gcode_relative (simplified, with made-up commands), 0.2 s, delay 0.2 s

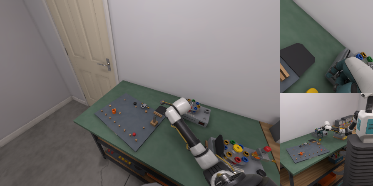R 446 -443 932, 1 1 -100, 72 -70 0, 47, tips 15 5 124, 15 89 126, 7 44 74, -10 40 66, -21 39 60. Base. Head -22 38. Camera 75 -37 1524, 72 -29 -62, -38 -93 0

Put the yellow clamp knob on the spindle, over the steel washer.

G91 G1 X0.0 Y0.0 Z0.0 A0.0 B0.0 C0.0 S49.3
M100 (thumb) 0.2 -2.6 0.5
M100 (index) 1.0 3.0 0.0
M100 (middle) -0.5 -0.2 7.1
